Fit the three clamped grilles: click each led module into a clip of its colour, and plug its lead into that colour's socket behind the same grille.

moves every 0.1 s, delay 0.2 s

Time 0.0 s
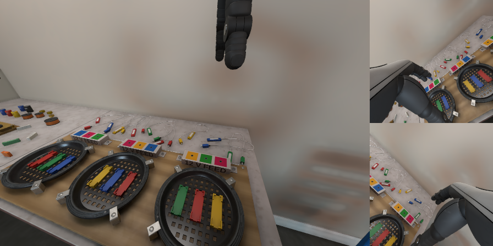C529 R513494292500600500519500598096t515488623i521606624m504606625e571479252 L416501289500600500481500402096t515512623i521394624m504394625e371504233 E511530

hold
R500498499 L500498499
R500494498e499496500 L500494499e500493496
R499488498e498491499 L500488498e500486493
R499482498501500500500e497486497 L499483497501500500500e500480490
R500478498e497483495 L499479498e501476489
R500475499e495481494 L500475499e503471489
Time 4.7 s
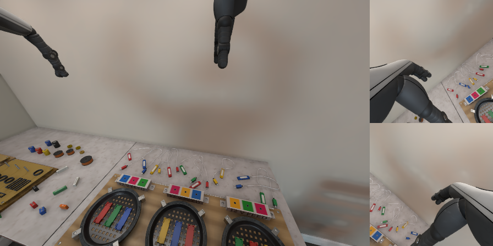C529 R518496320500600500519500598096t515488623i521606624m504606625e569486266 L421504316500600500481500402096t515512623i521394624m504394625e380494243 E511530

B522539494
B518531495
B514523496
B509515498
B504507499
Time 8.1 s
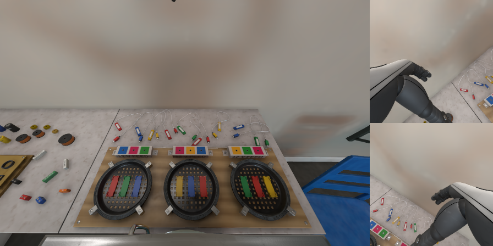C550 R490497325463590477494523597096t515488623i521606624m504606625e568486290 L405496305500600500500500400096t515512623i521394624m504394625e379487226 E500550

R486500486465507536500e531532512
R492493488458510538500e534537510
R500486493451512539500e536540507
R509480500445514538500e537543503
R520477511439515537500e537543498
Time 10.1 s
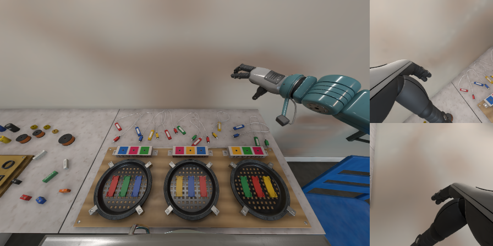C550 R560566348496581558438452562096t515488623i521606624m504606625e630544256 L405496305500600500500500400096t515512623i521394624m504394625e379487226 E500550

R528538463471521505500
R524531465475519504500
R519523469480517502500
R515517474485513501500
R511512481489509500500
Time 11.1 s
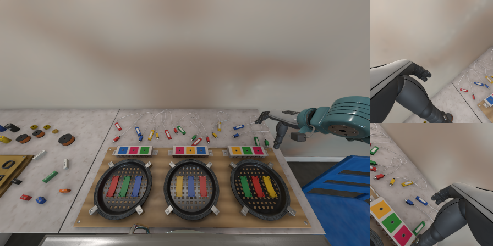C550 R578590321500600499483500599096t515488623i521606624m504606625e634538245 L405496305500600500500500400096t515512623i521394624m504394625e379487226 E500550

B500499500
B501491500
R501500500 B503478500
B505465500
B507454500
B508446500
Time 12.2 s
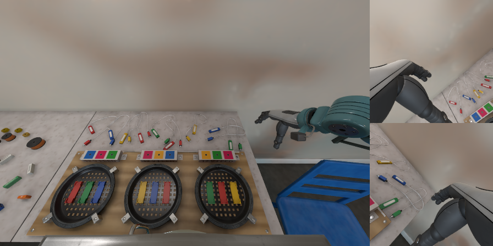C550 R578590321500600500483500599096t515488623i521606624m504606625e634538244 L405496305500600500500500400096t515512623i521394624m504394625e379487226 E500550

B504476500
B502490500
hold
hold
hold
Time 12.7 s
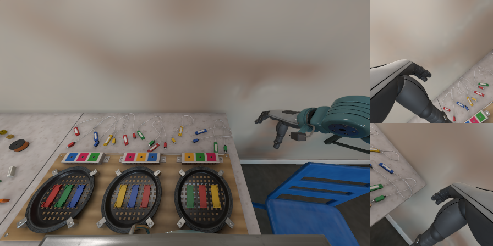C550 R578590321500600500483500599096t515488623i521606624m504606625e634538244 L405496305500600500500500400096t515512623i521394624m504394625e379487226 E500550

hold
hold
hold
E501500
E513498
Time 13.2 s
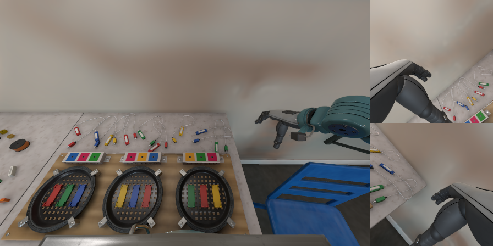C550 R578590321500600500483500599096t515488623i521606624m504606625e634538244 L405496305500600500500500400096t515512623i521394624m504394625e379487226 E500550

E536496
E557493
E561492
E544494
hold
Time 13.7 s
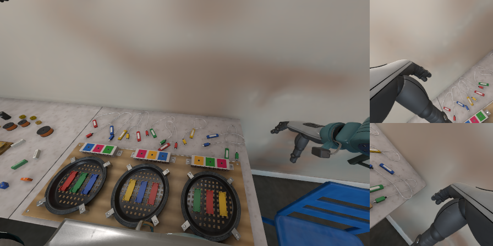C548 R596591300500600500505500600096t515488623i521606624m504606625e633539213 L424497324500600500478500403096t515512623i521394624m504394625e380487252 E513548

hold
hold
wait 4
Li499500500m500505500
Li497500500m500529496
Li496500500m501554477
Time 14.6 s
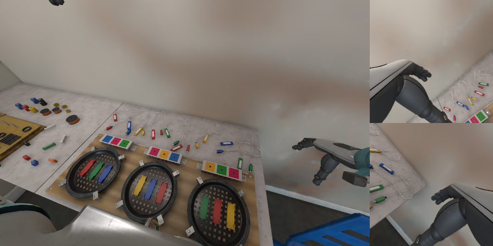C547 R600591295500600500511500599096t515488623i521606624m504606625e632539206 L429497328500600500473500404096t515512623i521394624m504395625e382487258 E516548

Li495500500m502553460
Lm501532455
Lm501511471
hold
Lm500501496
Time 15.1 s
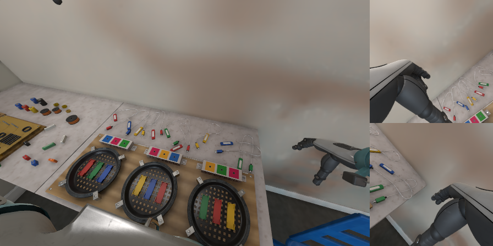C547 R600591295500600500511500599096t515488623i521606624m504606625e632539206 L429497328500600500473500404072t515512623i516395624m506455582e382487258 E516548

hold
Lt500499500i500505501
L503507501500502500500t500494502i500512502
L507517504500504500500t500488501i500516501
L511529507500506500500t500485501i500514501
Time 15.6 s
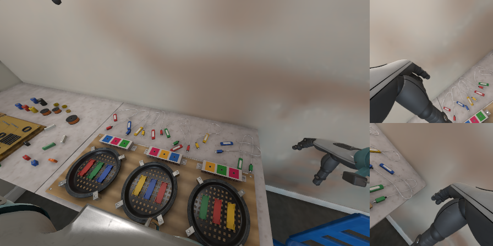C547 R600591295500600500511500599096t515488623i521606624m504606625e632539207 L430499328500600500471500404064t515509624i515403625m506457574e381488259 E516548

L514537508500508500500i500512500
L517543509500509500500t500490500i500512500
L518546510500510500500t500488500i500511500
L518547510500510500500t500488500i500512500
L518546510500510499500t500490500i500512500
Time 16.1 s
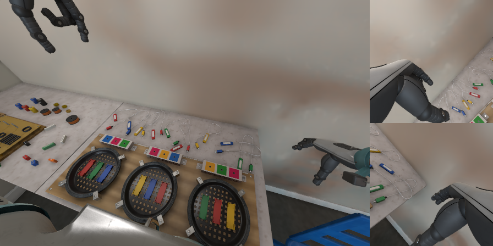C547 R600591295500600500511500599096t515488623i521606624m504606625e632539206 L437518332499600500458500409038t515492625i515421626m506457574e377496265 E516548

L519546510500510499500t500491500i500506500
L519547510500510500500t500491500i500505500
L519547510500510500500t500497500
L518546509500510499500t501494499i501510498m500500499
L518546510500510499500t500497500i500501500m500499500
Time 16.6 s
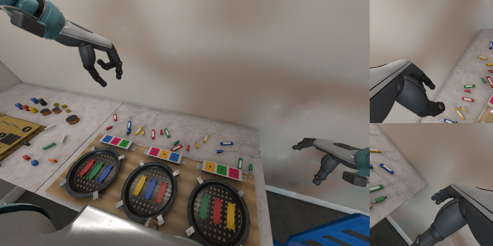C547 R600591295500600500511500599096t515488623i521606624m504606625e632539206 L448544338499600500441499419018t515478625i516432626m506457574e377502273 E516548

L518547510501511500500t500494499i500504499
L518547510501510500500t499498500i499496500m500500501
L519546510500510499500
L519546511500510499500
L518546511501510500500
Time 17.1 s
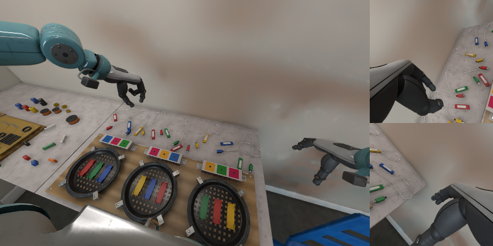C547 R600591295500600500511500599096t515488623i521606624m504606625e632539207 L459572343500600499425499433013t515474624i515434625m506457575e384503285 E516548

L518546511501510500500
L518546511500510500500
L518547511500510500500
L518547510501510499500
L517545510501510499500
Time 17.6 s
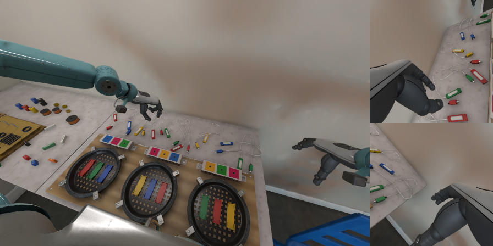C547 R600591295500600500511500599096t515488623i521606624m504606625e632539206 L467595348499600499415499447014t515474624i515433625m506457575e397508302 E516548

L516543510501509500500
L513537508501507500500
L510529506500505499500e515521512
L505518504
L502507502
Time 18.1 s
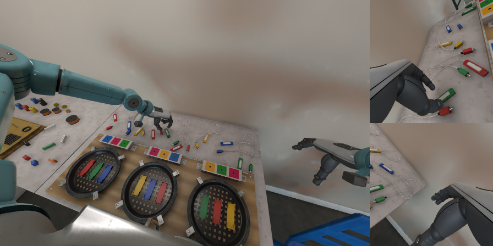C547 R600591295500600500511500599096t515488623i521606624m504606625e632539206 L475616352500600499408500460014t515474624i515433625m506457575e406524313 E516548

L500500500501500500500
L500499500
hold
hold
L501501499
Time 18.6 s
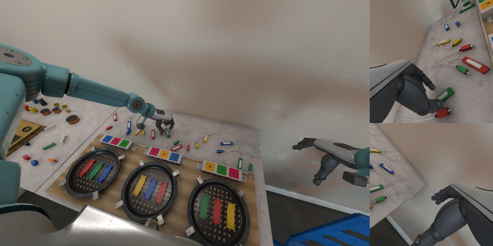C547 R600591295500600500511500599096t515488623i521606624m504606625e632539206 L476618353500600500408500461014t515474624i515433625m506457575e407524314 E516548

L502502498
L503503497
L503504496
L503504497
L503504497499499500500
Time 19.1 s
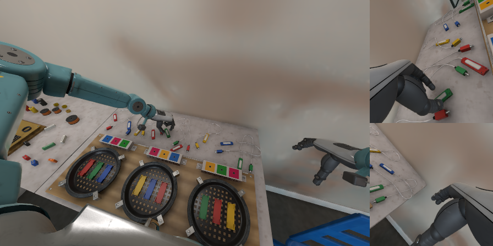C547 R600591295500600500511500599096t515488623i521606624m504606625e632539206 L477619352500600500408500461014t515474624i515433625m506457575e409524314 E516548

L502504498
L501504499500500500500
L500505500
L500505500
L500504500e505499502
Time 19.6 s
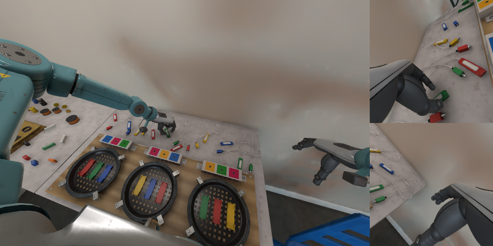C547 R600591295500600500511500599096t515488623i521606624m504606625e632539206 L478622351500600500408500460014t515474624i515433625m506457575e411524315 E516548

L500504500e508497503
L500504500e506498502
L500505500e505500502
L500504500e505500502
L500500500i500498500
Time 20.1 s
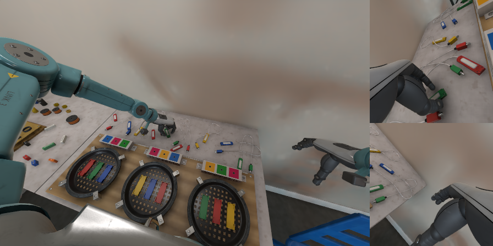C547 R600591295500600500511500599096t515488623i521606624m504606625e632539207 L478624351500600500408500460014t515474624i515433625m506457575e414524316 E516548

Lt501494499i501504500m500500499
Lt501488497i501509498m500500497
Lt501485496i501514496
Lt501488497i501512497m500500497
Lm500500497
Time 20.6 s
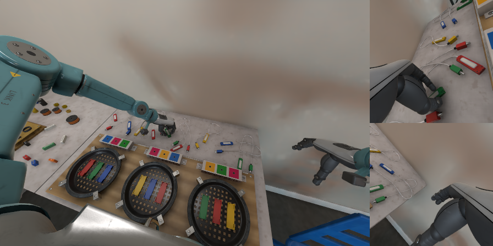C547 R600591295500600500511500599096t515488623i521606624m504606625e632539207 L478624351500600500408500460004t515466623i516439624m506457572e414523317 E516548

Lt501491498i501508498m500500497
L499501501t500496499i500503499m500500497
Lt501494499i501505499m500500497
L499501500m500500497
Lt501492498i501507498m500500497
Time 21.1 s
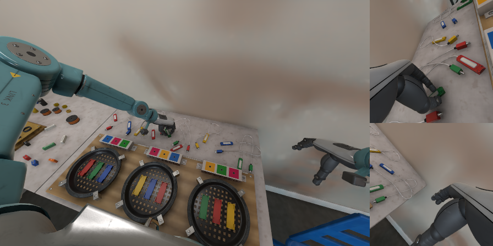C547 R600591295500600500511500599096t515488623i521606624m504606625e632539207 L478624351500600500408500460004t516467623i516439624m506456567e414524317 E516548

Li501508498m500500497
Lt500492498m500500497
hold
Lm500499499
hold
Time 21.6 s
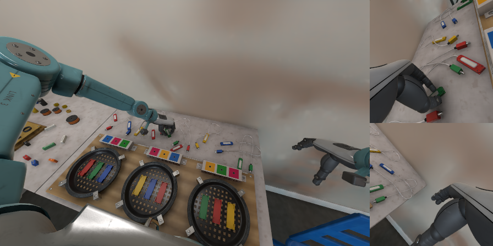C547 R600591295500600500511500599096t515488623i521606624m504606625e632539207 L478624351500600500408500460004t515466624i516439625m506456563e414524316 E516548

hold
L497490498
L492478495500502500500t501491497i501509497
L486467490501506500500
L479463484500509500500
L471468478500510500500
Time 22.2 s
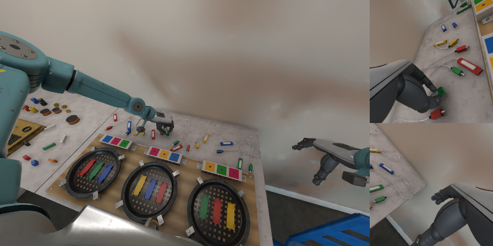C547 R600591295500600500511500599096t515488623i521606624m504606625e632539206 L474616349500600500407500464004t515466624i516439625m506456563e408518313 E516548

L464477474500511500500
L460487470499512501500
L458495469499511501500
L457499468499511500500
L456500468500511500500
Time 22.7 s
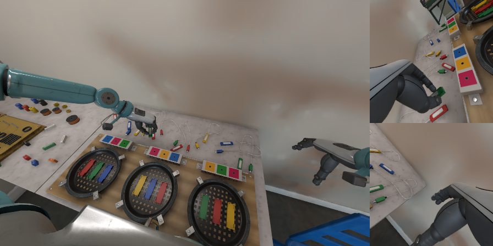C547 R600591295500600500511500599096t515488623i521606624m504606625e632539206 L453605333500600501401500485004t515466624i516439625m506456563e384520294 E516548

L456500467500512500500
L458501467499512501500
L458501468499511501500
L456501468499511501500e496549447
L455502467499511501500e500530454
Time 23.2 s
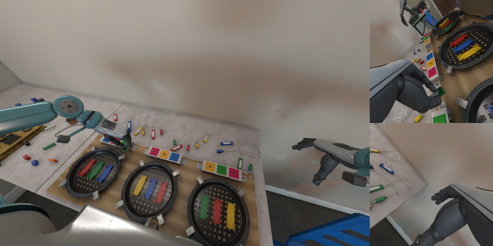C547 R600591295500600500511500599096t515488623i521606624m504606625e632539206 L430605316501600501400501506004t515466624i516439625m506456563e369546263 E516548

L456504468499511501500
L459511470499511501500
L463517474499510501500
L473521481499507501500
L483522488500504501500
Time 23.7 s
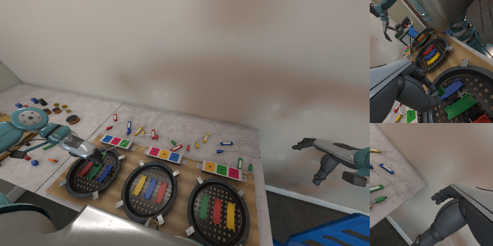C547 R600591295500600500511500599096t515488623i521606624m504606625e632539206 L409610300501600501403501525004t515466624i516439625m506456563e370558242 E516548

L492514495500502501500
L498505498
hold
hold
L499503501500501500500
L499507501
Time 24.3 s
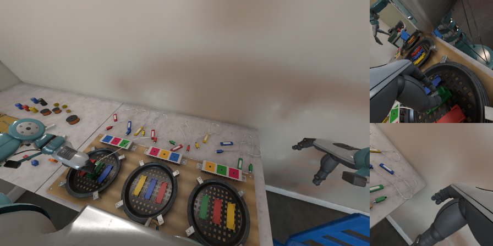C547 R600591295500600500511500599096t515488623i521606624m504606625e632539206 L406615298500600501404500528004t515466624i516439625m506456563e371559240 E516548

L500508501
L500506500
L500505500
L500504500
hold
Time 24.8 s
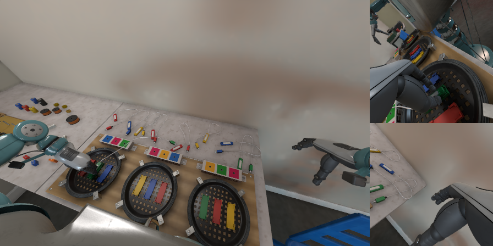C547 R600591295500600500511500599096t515488623i521606624m504606625e632539207 L406618298500600501404500529004t515466624i516439625m506456563e371560241 E516548

hold
L500503500t502482494i503516494m500500501
L500504500t503471488i505526488
L500506500t503468485i505529486
L499509500i505529486m500499499
L499511500e499498503
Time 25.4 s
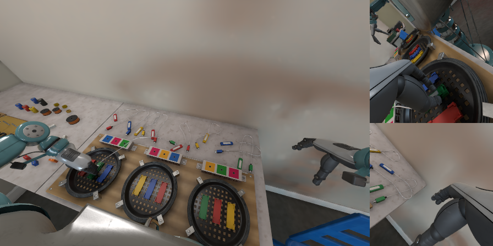C547 R600591295500600500511500599096t515488623i521606624m504606625e632539207 L406619298500600501404500529003t515466623i516440624m506456564e371560241 E516548

L499514499t504469486
hold
L499514499
hold
hold
L499507499t501483494i502515494
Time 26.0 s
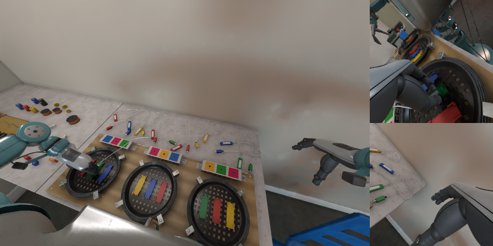C547 R600591295500600500511500599096t515488623i521606624m504606625e632539207 L406619299501600501404500529003t516466624i517441624m506455563e370559242 E516548

L499501499499500502500t500499500i500501500
L499500500t500501500i500499500
L500499500t500502500i500499500
Lt500502500i500499500
Lt500502500i500499500
hold
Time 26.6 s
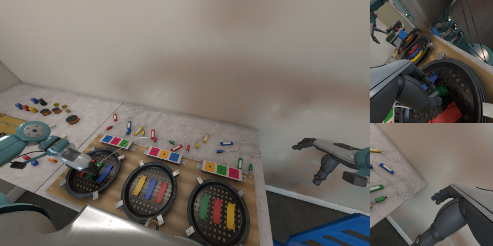C547 R600591295500600500511500599096t515488623i521606624m504606625e632539206 L406619298499600500404499529008t515469624i516437624m506455563e370559241 E516548

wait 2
Le505512497
Le511525495
Le514530495
Le516530497
Le517529498
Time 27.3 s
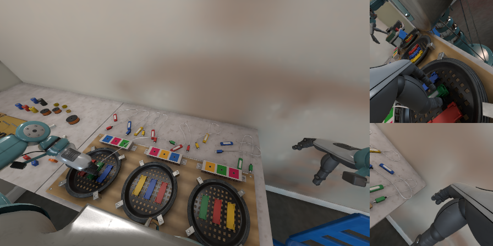C547 R600591295500600500511500599096t515488623i521606624m504606625e632539207 L406619298499600501404499529009t515470624i516437624m506455563e374567240 E516548

Le516524500
Lt500502500i500499500m500501502
Lt500503500m500501505
Li499498501m500500506
Li499498501m500500506
